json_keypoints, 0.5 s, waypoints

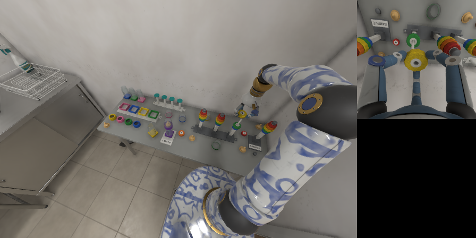R 534 -34 1064, 0 0 -100, 41 91 1, 48, tips 0 -32 146, 27 15 146, -29 17 146. Base. Camera 10 174 1592, 56 19 -80, 32 -95 0
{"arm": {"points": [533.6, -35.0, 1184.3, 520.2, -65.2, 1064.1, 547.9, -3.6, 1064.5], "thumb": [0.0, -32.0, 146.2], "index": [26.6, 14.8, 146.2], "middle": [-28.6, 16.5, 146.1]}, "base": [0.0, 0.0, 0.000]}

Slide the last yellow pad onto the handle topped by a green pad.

{"arm": {"points": [521.2, -45.2, 1185.1, 507.0, -68.0, 1065.2, 533.5, -22.0, 1065.1], "thumb": [0.0, -23.5, 143.8], "index": [15.1, 8.6, 142.4], "middle": [-17.9, 10.0, 143.0]}}
